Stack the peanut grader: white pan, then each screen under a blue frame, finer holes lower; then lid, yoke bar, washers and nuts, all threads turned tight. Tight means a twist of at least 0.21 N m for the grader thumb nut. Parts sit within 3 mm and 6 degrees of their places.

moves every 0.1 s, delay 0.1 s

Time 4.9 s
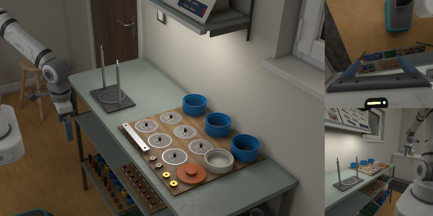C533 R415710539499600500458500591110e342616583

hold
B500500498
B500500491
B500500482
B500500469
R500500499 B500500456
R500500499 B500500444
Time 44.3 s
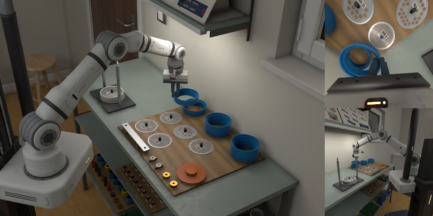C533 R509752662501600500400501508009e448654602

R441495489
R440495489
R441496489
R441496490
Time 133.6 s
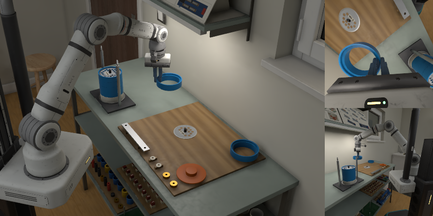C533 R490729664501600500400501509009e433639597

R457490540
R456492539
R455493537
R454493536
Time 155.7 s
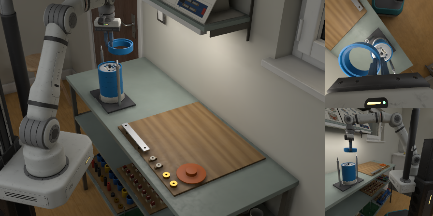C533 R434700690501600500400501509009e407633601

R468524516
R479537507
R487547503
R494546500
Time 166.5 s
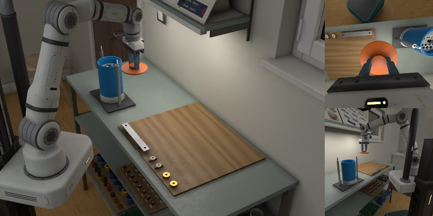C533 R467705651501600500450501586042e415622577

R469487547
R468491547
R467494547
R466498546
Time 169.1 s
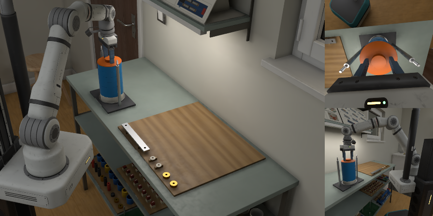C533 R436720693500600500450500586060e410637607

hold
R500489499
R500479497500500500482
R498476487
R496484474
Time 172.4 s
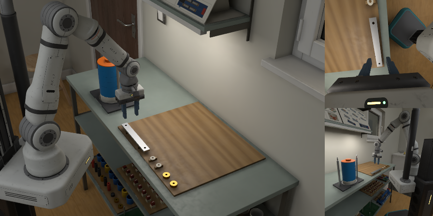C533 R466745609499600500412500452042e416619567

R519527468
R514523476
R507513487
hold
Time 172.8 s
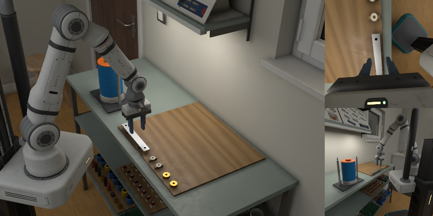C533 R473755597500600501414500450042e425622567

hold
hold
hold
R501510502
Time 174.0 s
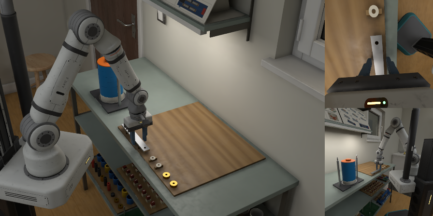C533 R474769598500600500413500450042e435629574

R500499500500500500460
R500499500500500500460
R500500500500500500460
R500500500500500500465
hold
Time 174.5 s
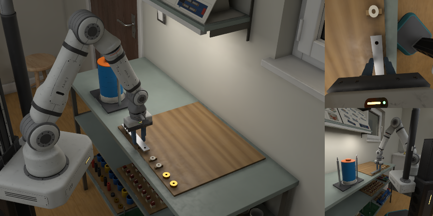C533 R474769598500600500413500450028e435629574

hold
R500499500
R500491500
R500482500
R500477500
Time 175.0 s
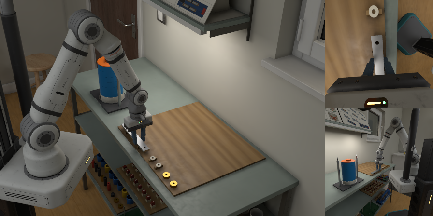C533 R474767598500600499413500450027e433627572

R500479500
R500487500
hold
hold
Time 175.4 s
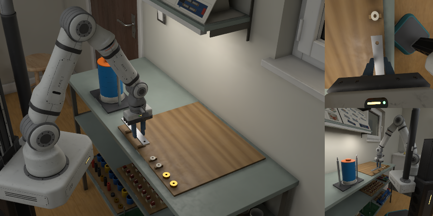C533 R474760598500600500413500450027e429624570

hold
R495488509
R490475518
R484464529501500500500
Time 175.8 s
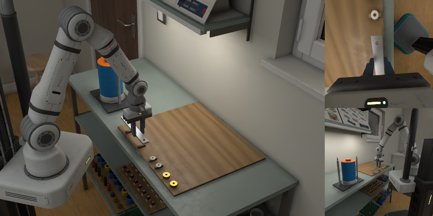C533 R472756601500600499413500450027e425623569

R481460534
R479459538
R478459539500499501500
R478460539
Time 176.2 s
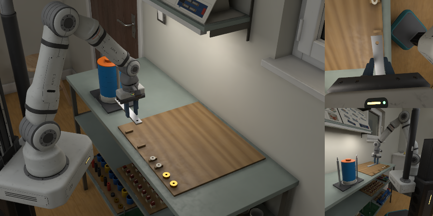C533 R465742614501600500413500450027e416619568

R479459539
R479460540
R479461541
R479462542501499501500
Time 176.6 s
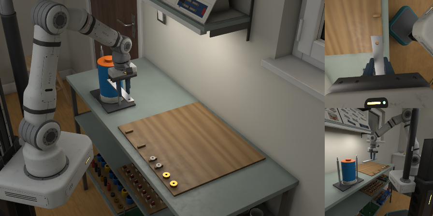C533 R456724631501600499414500450027e408617567

R480463544
R481466545
R482469548
R484474551
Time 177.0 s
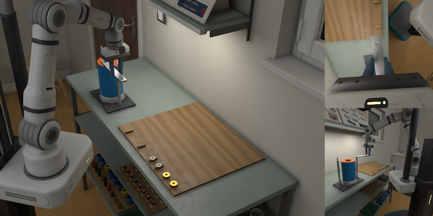C533 R448710650500600500414500449027e406619573

R485478554
R488484556
R490489557
R492496552
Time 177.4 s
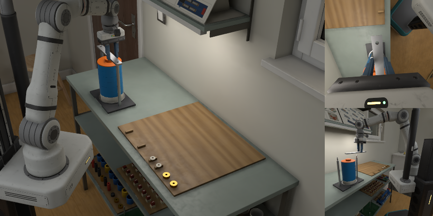C533 R443703672500600500414500449027e408625588

R493502545
R496510529
R498516515
R499513504
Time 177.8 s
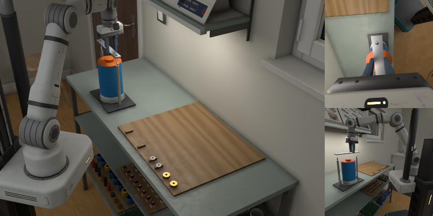C533 R441705685500600500414500449027e410630598

hold
hold
hold
R501499500
hold
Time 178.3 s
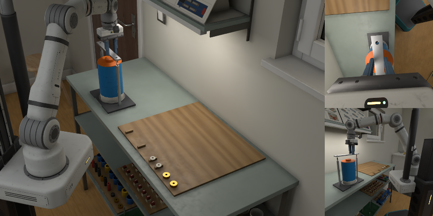C533 R441708685500600500414500449027e410631599

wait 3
R500500500
R501502500
R501504500
R501505500
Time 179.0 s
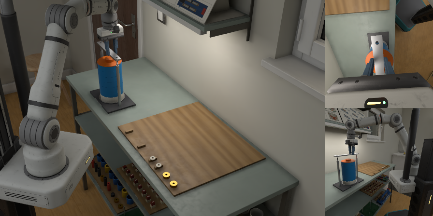C533 R441708685500600500414500449027e410632599

R500505500
R500505499
R500505499
R500505500
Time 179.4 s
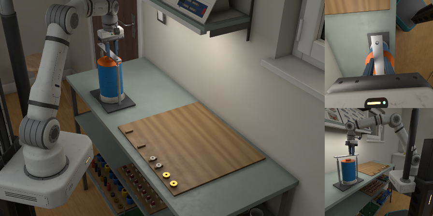C533 R441710685500600500414500449027e410632599

R500506500
R499506500
R500505500
R500505500
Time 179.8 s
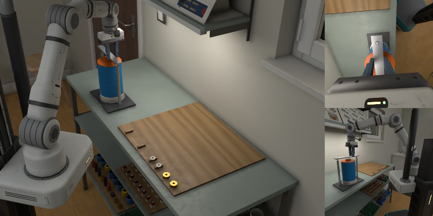C533 R441713685500600500414500449027e410632600

R500505500
R500505500
R500504500
R500503500
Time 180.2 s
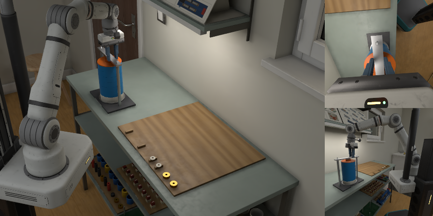C533 R441715685500600500414500449027e410633600

hold
R500501500
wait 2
R500501500500499501510
R500501500500499501509
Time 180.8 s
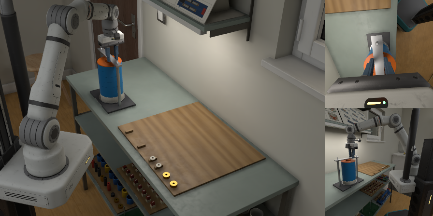C533 R441716685500600500414500449027e411633601

hold
R500501500501500500500
hold
hold
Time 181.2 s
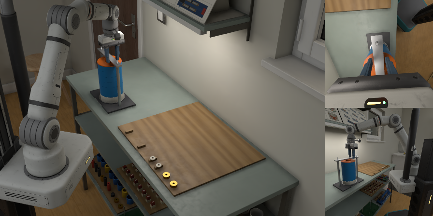C533 R441716685500600500414500448037e411633601

R500492500
R500480500
R503473493
R508475482
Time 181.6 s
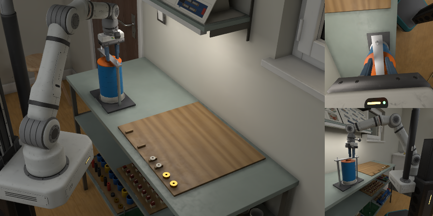C533 R441713685500600500414500449036e410632600

R516481468
R522486457
R524493450500502500500
R523500449499504500500
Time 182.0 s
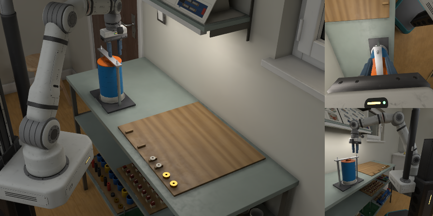C533 R448704672500600501414500449036e410625587

R521507453499509500500
R518511459499515500500
R516514463500519500500
R514516465500520500500
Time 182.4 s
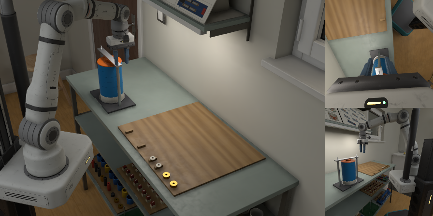C533 R455707655500600500409500459036e410621578

R513518466499520500500
R513519466499520500500
R513519466500520500500
R513519466500520500500
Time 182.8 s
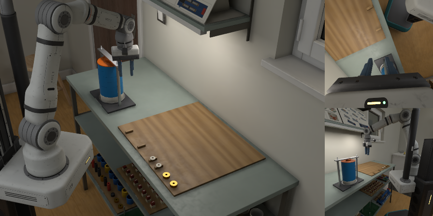C533 R462715640500600500401500489036e410619570

R513519467500521500500
R513520467499521500500
R513519467499520500500
R513519466499520500500
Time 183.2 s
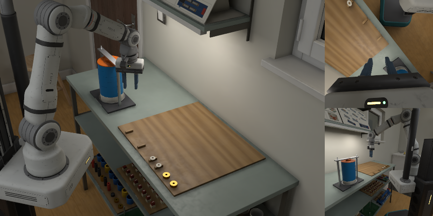C533 R466722628499600501401499515036e411618567

R513519467500520499500
R513520467500520499500
R513520467500520500500
R513520467500520500500
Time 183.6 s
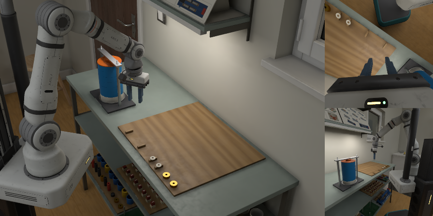C533 R471729615500600500409500542036e413618564

R513520466499520500500
R513519466499520500500
R513520467500520500500
R513520467500520500500
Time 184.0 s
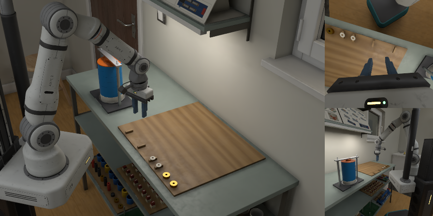C533 R477738601500600500424500565036e417618562

R513521466500519500500
R513521466499517500500
R515524463499513499500
R516528458499507499500
